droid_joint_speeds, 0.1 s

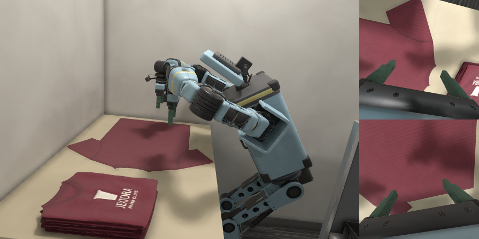R joints 142 22 -94 78 -72 97 -124, 569 -113 215, 0 0 -100, 0 -100 0, 110. L joints 148 41 -93 107 -67 98 -113, 463 179 230, 0 0 -100, 0 100 0, 110. Torso joints 334. Base. Camera 344 1365 617, 7 -95 -31, -99 -10 9

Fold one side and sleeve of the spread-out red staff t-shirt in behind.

[0.00, 0.01, 0.00, 0.02, 0.00, 0.00, 0.00, 0.00, 0.00, -0.01, 0.00, 0.00, 0.00, 0.00, 0.01, 0.00, 0.000, -0.091, 0.147, -0.12]
